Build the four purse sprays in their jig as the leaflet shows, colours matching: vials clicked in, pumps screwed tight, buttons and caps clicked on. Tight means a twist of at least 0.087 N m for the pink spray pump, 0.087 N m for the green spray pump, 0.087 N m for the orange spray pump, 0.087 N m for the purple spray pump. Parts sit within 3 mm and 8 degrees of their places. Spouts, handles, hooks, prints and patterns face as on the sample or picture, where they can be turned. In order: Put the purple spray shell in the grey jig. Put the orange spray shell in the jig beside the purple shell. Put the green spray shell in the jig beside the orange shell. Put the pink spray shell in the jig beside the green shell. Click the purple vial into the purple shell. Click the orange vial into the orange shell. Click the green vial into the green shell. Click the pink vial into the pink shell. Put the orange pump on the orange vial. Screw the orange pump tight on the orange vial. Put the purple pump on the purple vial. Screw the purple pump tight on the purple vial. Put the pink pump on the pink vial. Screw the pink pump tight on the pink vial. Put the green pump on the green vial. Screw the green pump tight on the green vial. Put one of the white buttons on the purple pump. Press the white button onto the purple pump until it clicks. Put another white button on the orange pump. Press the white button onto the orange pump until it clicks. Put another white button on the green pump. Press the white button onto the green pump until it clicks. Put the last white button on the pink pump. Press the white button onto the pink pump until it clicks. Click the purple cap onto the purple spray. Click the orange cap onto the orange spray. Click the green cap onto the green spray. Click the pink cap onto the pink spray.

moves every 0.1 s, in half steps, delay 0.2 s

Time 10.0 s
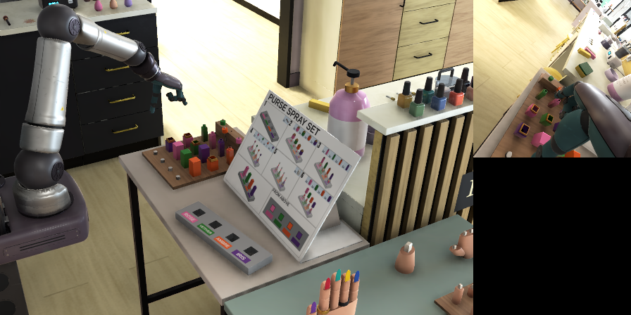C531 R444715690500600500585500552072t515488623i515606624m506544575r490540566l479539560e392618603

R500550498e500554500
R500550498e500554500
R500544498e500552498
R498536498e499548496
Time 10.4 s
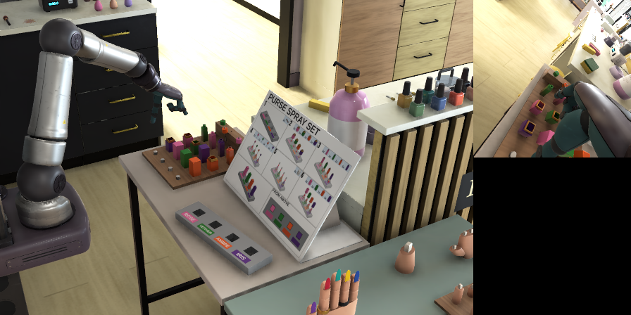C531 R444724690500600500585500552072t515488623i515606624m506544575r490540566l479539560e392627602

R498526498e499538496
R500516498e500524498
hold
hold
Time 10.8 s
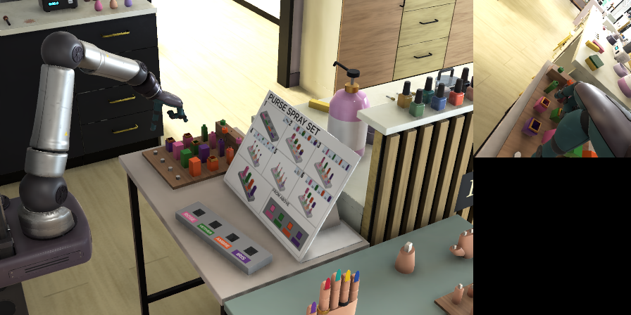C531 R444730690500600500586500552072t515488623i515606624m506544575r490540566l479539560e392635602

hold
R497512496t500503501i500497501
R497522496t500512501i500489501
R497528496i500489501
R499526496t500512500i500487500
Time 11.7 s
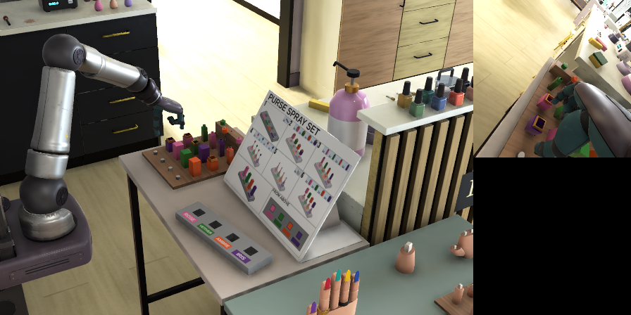C531 R444735690500600500585500552047t515504624i515588625m506544575r490540566l479539560e392637604

Ri500495500
Rt500502500i500496500
Rt500502500
Rt500508499i500491499m500500499r500500499l500500499
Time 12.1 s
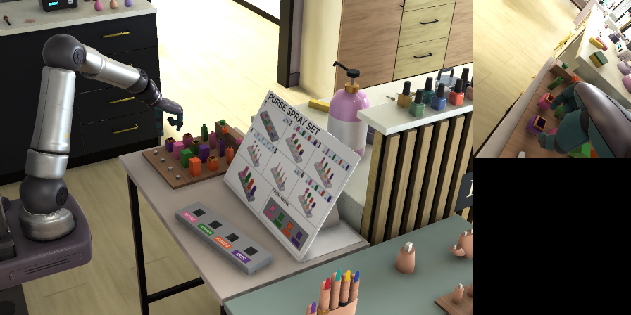C531 R444736690500600500585500552027t515518624i516577625m506544575r490540566l479539560e392637604

R500504498t500504499i500496499l501500500
R500514498t500499500i500501500
R500530498500502498500i499504501m500500501l500500501
R500544498
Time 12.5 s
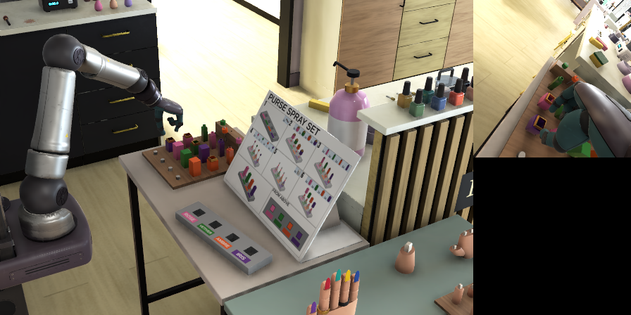C531 R444736690500600500585500552018t515524624i516569625m506544574r490540566l479539559e392637604

R500550498
R500544498502500500500
R500532498
hold
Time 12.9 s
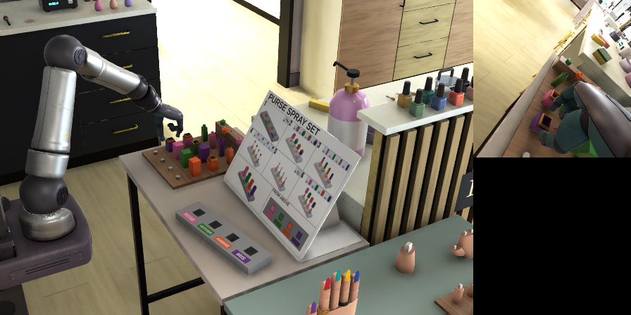C531 R444742690500600499586500551023t515520624i515574626m506544575r490540566l478539560e391639608

hold
hold
hold
Rt500506500i500494500
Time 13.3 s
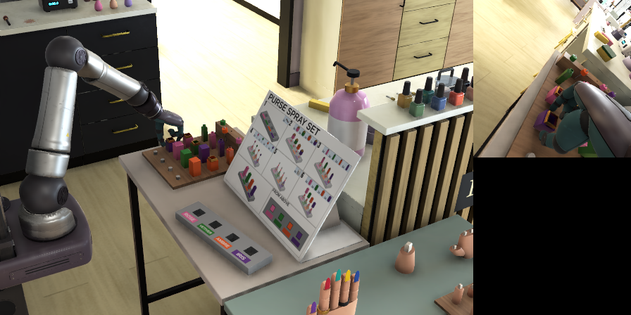C531 R444746690500600500586500551023t515520624i515574626m506544575r490540566l478539560e391640610

hold
Ri500494500
Rt500504500i500494500
Rt500504500i500494500
Rt500501500i500498499
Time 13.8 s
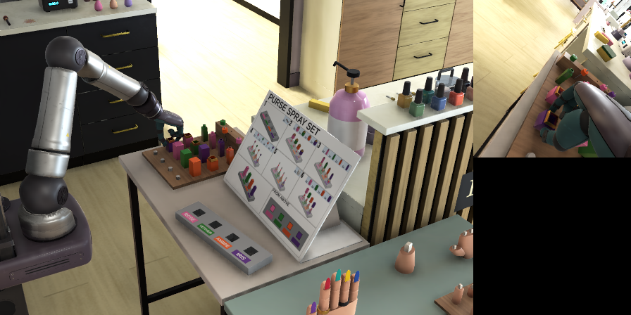C531 R444746690500600500586500551016t515525624i515568626m506544575r490540566l478539560e391640610

Rt500507498i501492497m500500499l501500499
Rt501515496i502484495m500500497r500500497l501500497
Rt502522493i503479493
Rm500500497r500500497l501500497
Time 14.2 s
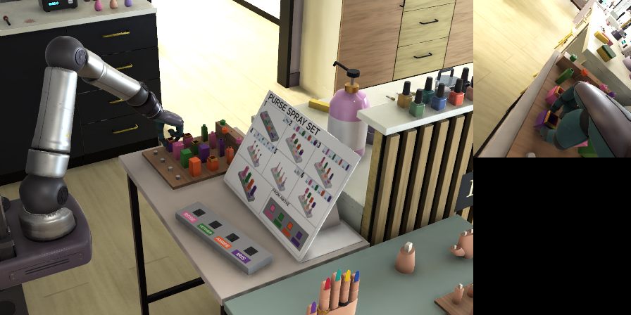C531 R444746690500600500586500551013t515526624i515565625m506544575r490540566l479539560e391640610

R500490498t502522493m500500497r500500497l501500497
R500472498m500500497
R501446494m500500497r500500497l500500498
R504414489500498500500i504480493m500500497r500500497l500500498
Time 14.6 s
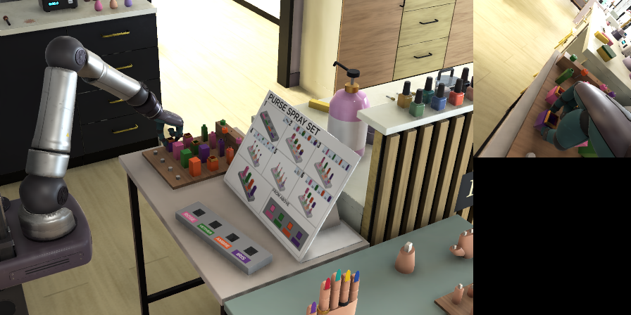C531 R444746690500600500586500551012t515528624i515564625m506544571r490540562l479539556e391640610

R511396471498498500500
R524392448m500500497r499501498l500501498
R537412421496498501500
R549444396496496501500m500500497
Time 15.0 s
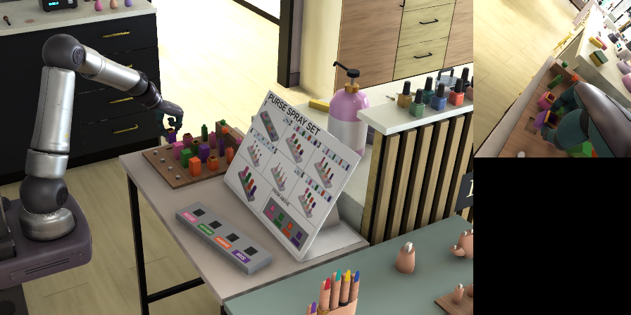C531 R445735689500600500586500552011t515528624i517564625m506544567r491540558l479539553e391636603

R556474383494496501500m500501498r500501499l500501499
R559494376496496501500
R560504374494496499500
R560506372494494499500t503521494m500500499r500501499l500501499
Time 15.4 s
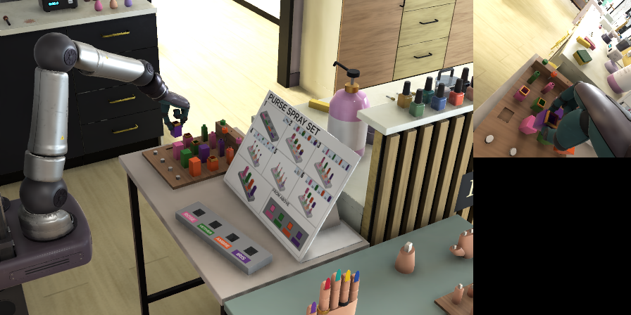C531 R452724674500600498585501553011t515528624i517564625m506544564r490541557l479540552e391631589

R560508372
R560508372494496501500
R560508372494496501500
R560508372494494501500
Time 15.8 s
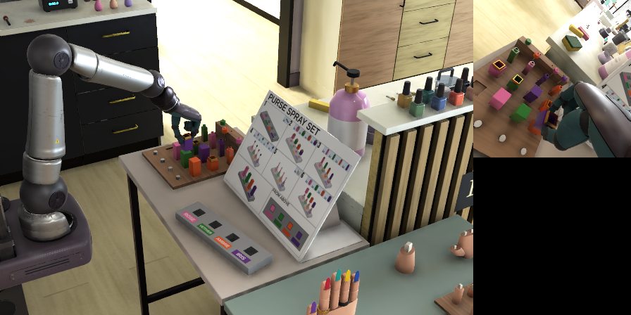C531 R462725654500600495583503556012t515528624i517564625m506545563r490542556l478542551e391629579

R562508371494494499500t504521493r500501500
R562508371496494499500
R560508372494494499500
R560508370494494501500
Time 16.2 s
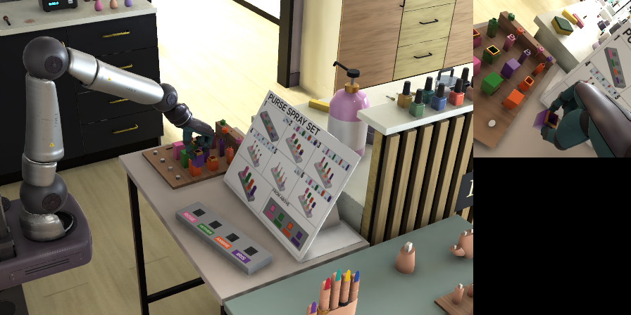C531 R472726633500600492582505558012t515528624i517564625m506545563r490542556l478542551e391628573

R560508372494494501500
R562508371494494501500
R560510372
R560508372496494499500
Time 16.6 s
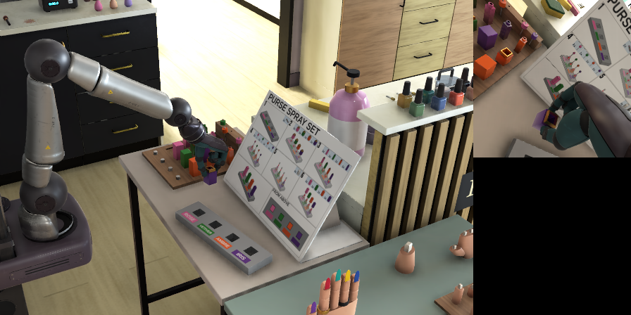C531 R482728612499599489580507560012t516528624i517564625m506545563r490543556l478542551e393628569

R560510372494494499500
R560508372494494499500
R560510374494496501500
R560510374494496501500
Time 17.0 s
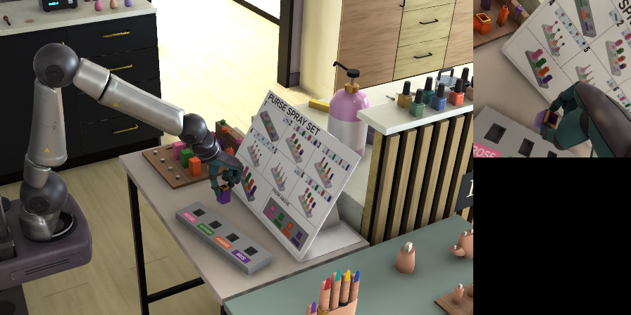C531 R493730591500599486578509562012t517528624i517564625m506545563r490543556l478542551e400629566

R559514376
R556522381496496499500
R547532399496498499500
R533538428
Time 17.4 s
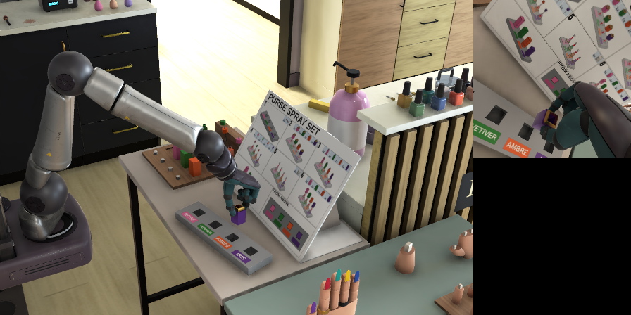C531 R503732570499599483576512563012t517528624i517564625m506545563r490543556l478542551e409632560

R518534458
R506522480
hold
hold
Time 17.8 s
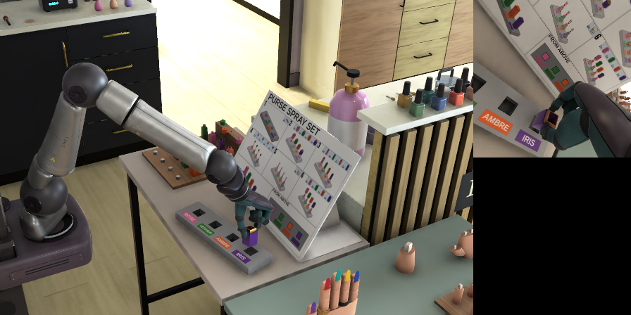C531 R510737556499598481576513564012t517528624i517564625m506545563r490543556l478542551e417636555

hold
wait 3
R496498503
hold
R496498503t504521493i501480493
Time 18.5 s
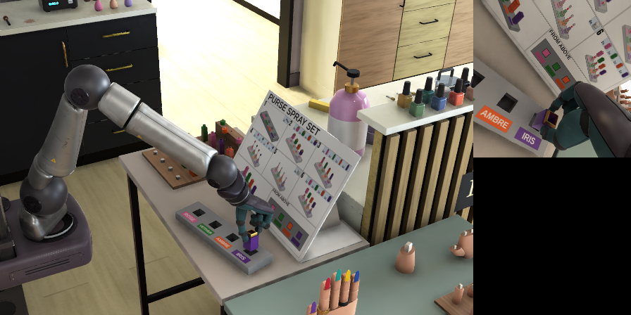C531 R510739555500598481576513564012t517528624i517564625m506545563r490543556l478542551e418637554

hold
hold
hold
R498500500498494502500t500520493
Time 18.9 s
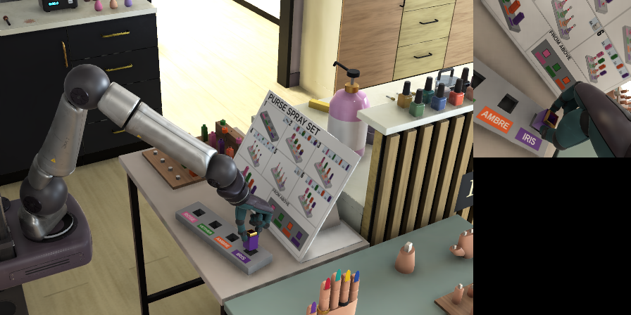C531 R510739556500598481576513564011t519528624i515564625m506545562r490543556l478542551e418636554

R498502498498490502500
R500504498498486502500
R500506498498486502500t498520493
R500506498496486501500
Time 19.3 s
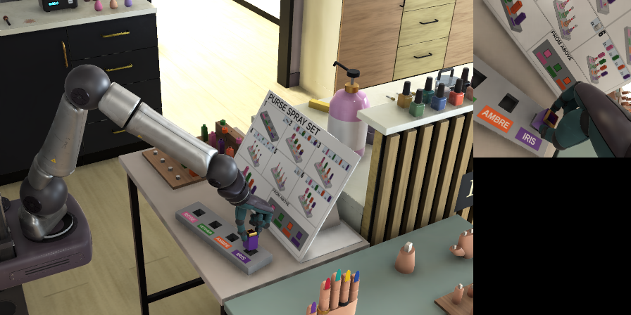C531 R510739556499598480574514566011t520528624i515564625m506545562r490543556l478542551e418637554

R500506498496488501500
R498506500498492500500
R498506500
R498506500500498500500
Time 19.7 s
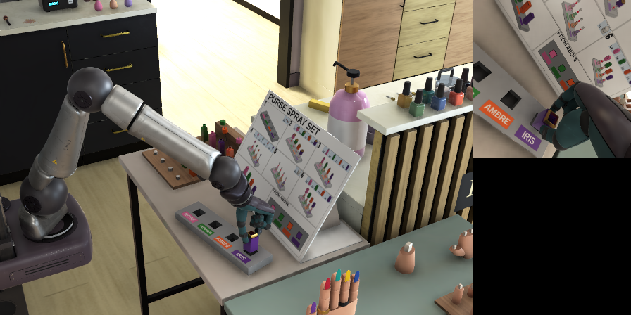C531 R510740556500598479569515571011t518528624i515565625m506545562r490543556l478542551e420638553

R498504500
R498502502
R499500504
R499500506
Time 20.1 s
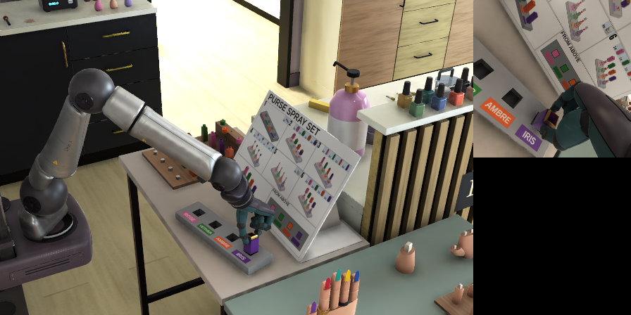C531 R510741556500598479567516572011t517528624i515565625m506545562r490543556l478542551e420638553

R499500504502500500500
R498502498510500500500
R498504492520500498500t499520494i504479493
R497508486528500498500
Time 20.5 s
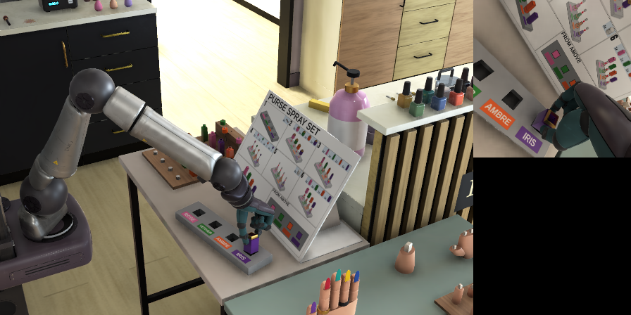C531 R510741556500598479567516572012t517528624i515564625m506545562r490543556l478542551e421638553

R498512482530500498500
R497516486524500499500
R498522490
R497524495
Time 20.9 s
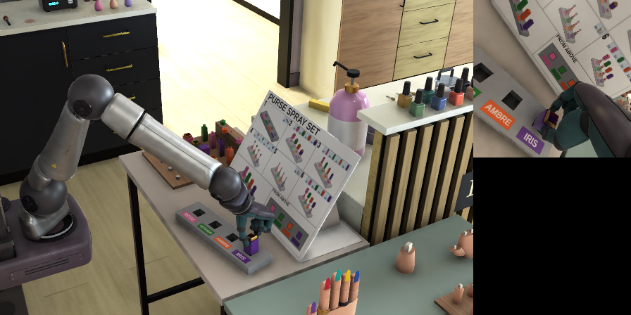C531 R510742555501600491567506574012t516528624i516564625m506545562r490543556l478542551e421640547

R498518498
hold
hold
hold
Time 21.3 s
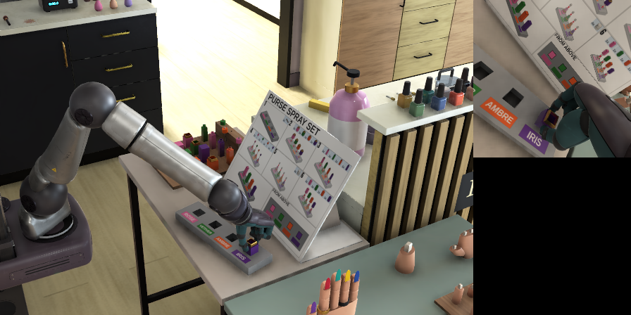C531 R510745554501600497568501574012t517528624i516564626m506545562r490543556l478542551e423642543

Rt499516495i502484495
R498498500t499505499i500494499
R498496500t500499500i500501500
R498492500t500497500i500503500
R498478500t500495500i501505500
R496460503t499493500i500508500m500499505r500498503l500498504
R491442524t498495500i499506500m500499506r500497504l500499503
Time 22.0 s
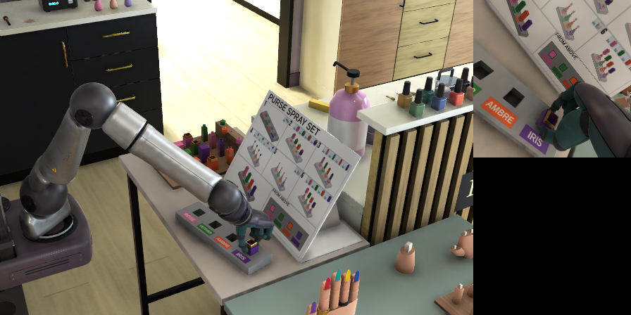C531 R510746554501600497567501574015t517526624i516566626m506545562r490543556l478542551e423642542

R484434550502502500500t498498500m500501507r500499505l501498505
R474442585502504500500m500500506r500499503
R469456608502506500500m500500505l500500502
R464472624500508500500m500499504r500500502l500500502
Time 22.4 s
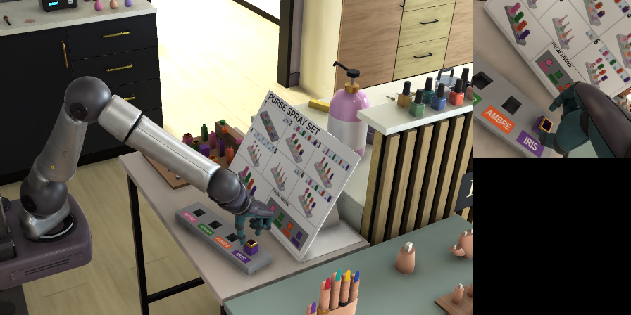C531 R509738558501600498568501574024t516520624i515574626m506544568r490541560l478540554e419639546

R461480630500510500500m500500502r500500502
R459486633502510500500
R459488633502512500500r500500502l500500502
R459490633502512500500r500500502
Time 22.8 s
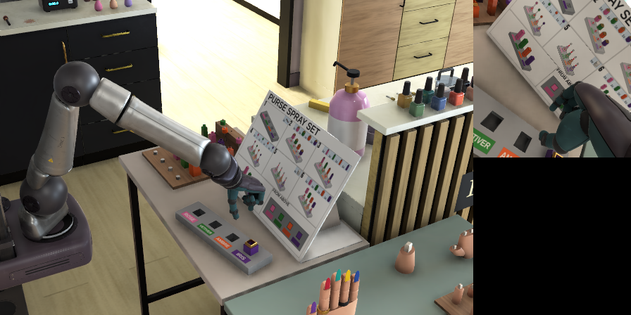C531 R504732577501600498571501571024t515520624i515574626m506543574r490541563l478539557e412634554

R461490632502512500500r500500502
R461490632502512500500l501500501
R461492632500514500500
R461490632500514500500
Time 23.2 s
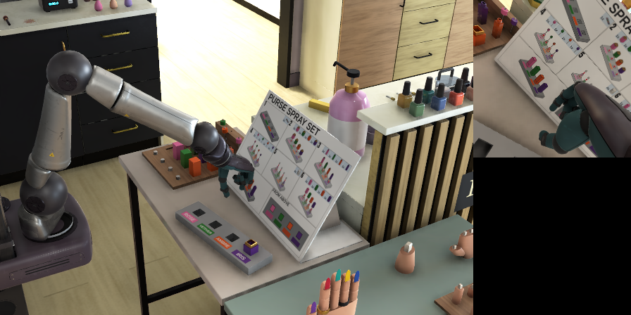C531 R498731599501600499575500566024t515520624i515574626m506544574r490540565l478539559e406631562

R461492632502512500500
R461492632502512500500
R461494632502512500500
R462494634502512500500
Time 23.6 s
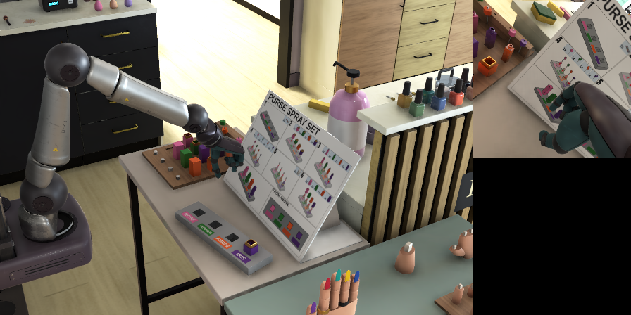C531 R491729621500600499580501560024t515520624i515574626m506544574r490540566l479539560e403630572

R459498633502510500500
R460504628502508500500
R464514617502508500500
R473522589
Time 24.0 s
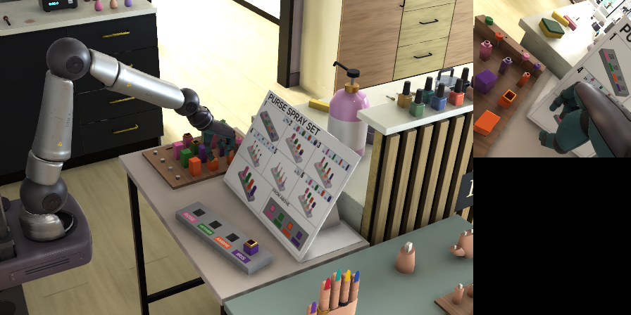C531 R485729643500600499584500555024t515520624i515574626m506544574r490540566l479539560e401632583

R482526561
R490520531
hold
hold
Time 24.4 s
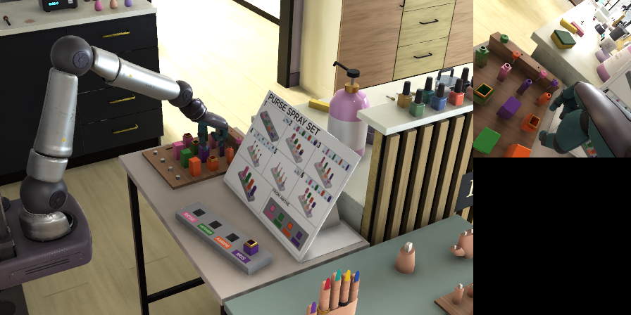C531 R481732659500600500585500552024t515520624i515574626m506544574r490540566l479539560e400635594

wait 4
R499498496
R501498496
hold
R499498496
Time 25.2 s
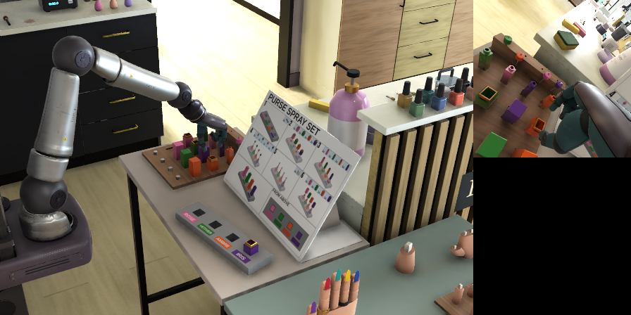C531 R480734661500600500585500552024t515520624i515574626m506544574r490540566l479539560e400635596

hold
hold
R499512496
R499528496
R499548496
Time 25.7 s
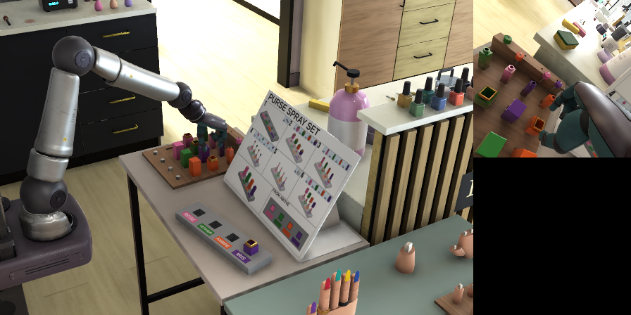C531 R480734661500600500585500552024t515520624i515574626m506544574r490540566l479539560e400635596

R500558498500502500500
R500556498
R500546498
R500528498
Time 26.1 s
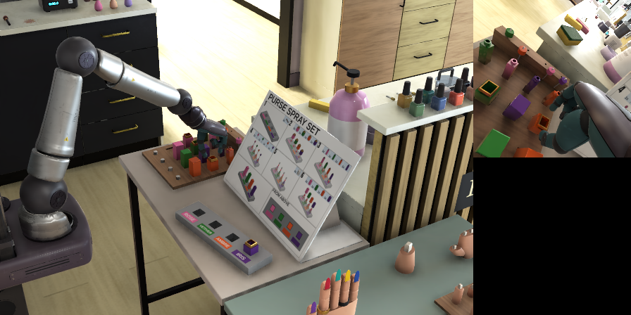C531 R480740661500600500585500552024t515520624i515574626m506544574r490540566l479539560e402637599

hold
hold
hold
hold
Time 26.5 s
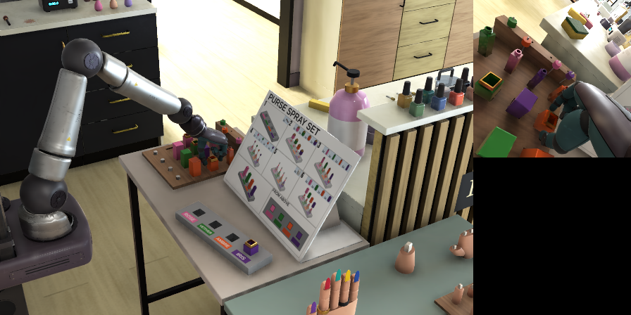C531 R480746661500600500586500551024t515520624i515574626m506544574r490540566l479539560e403639602

Rt500505500i500494500
hold
Ri500494500
Rt500504500i500493499
Ri500494500
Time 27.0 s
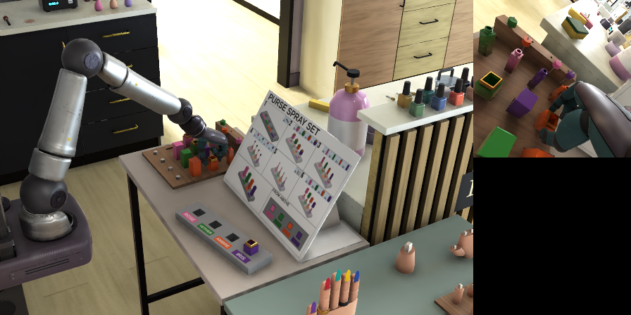C531 R480746661500600500586500551017t515524624i515569626m506544574r490540566l479539560e403639602

Rt499504500i500494500
Rt500504499i501495499
Rt501512497i502488496m500500497r500500498l500500498
Rt502520494i503481493r500500497
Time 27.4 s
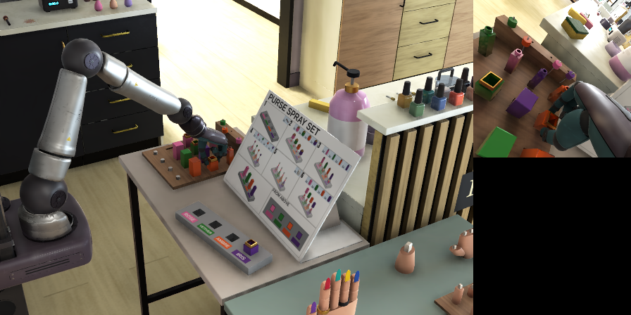C531 R480746661500600500586500551014t515526625i515565626m506544574r490540566l479539560e403639602

Rt502521493i503481492m500500497l501500497
R499488496t502522493i503479492m500500497r500500497
R499470496m500500497r500500497l501500497
R502448481500498500500m500500497
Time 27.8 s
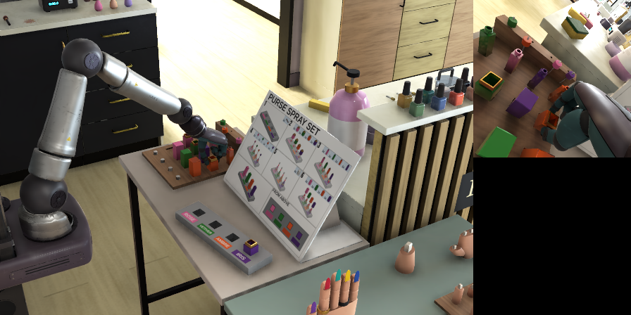C531 R480746661500600500586500551012t515527624i515564625m506544571r491540563l479539557e403639602

R509432453498498500500m500500497r499500497l500500498
R514432418496496501500m500500497l500500498
R521444390494494501500m500500497r500501497l500500498
R523462371492494502500
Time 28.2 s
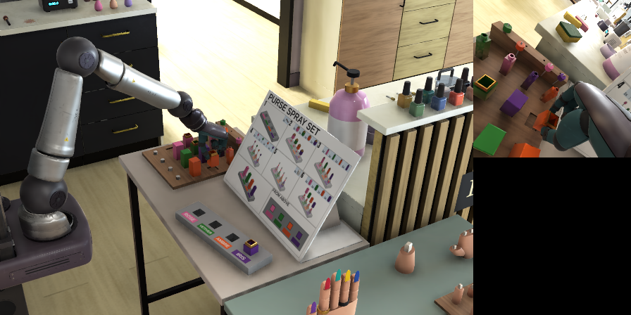C531 R481738657500600499585500552012t515527624i515564625m507544567r490540560l479539554e402636597

R525478360490492502500m500501497r500501498l500501498
R525488358490492502500
R527494358492492502500
R524498356492492502500r499502499l500501499
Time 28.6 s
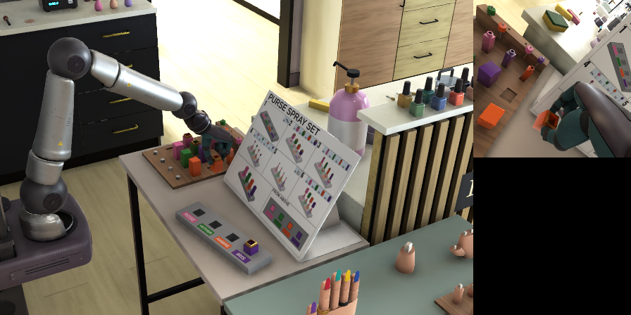C531 R485732636500600495583503555012t515527624i515564625m507545563r490541557l479540552e401632583

R526498356492490502500
R527500358490490502500
R527500358490490502500
R525502358490490502500
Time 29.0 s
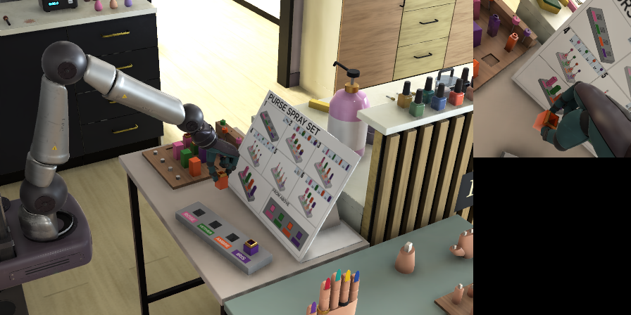C531 R490732612499600490581507559012t515527624i515564625m507545563r490543556l478541551e401630572

R524504356490492502500
R525510360492492502500
R524518367492494500500
R520524386492496500500
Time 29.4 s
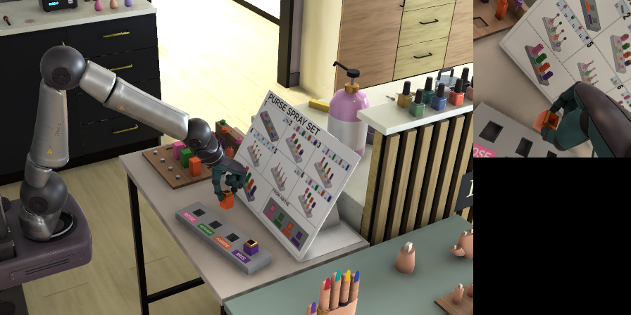C531 R494733589498599485577511562012t515527624i515564625m507545563r490543556l478541551e402630565

R514530416
R508528447496498501500
hold
hold
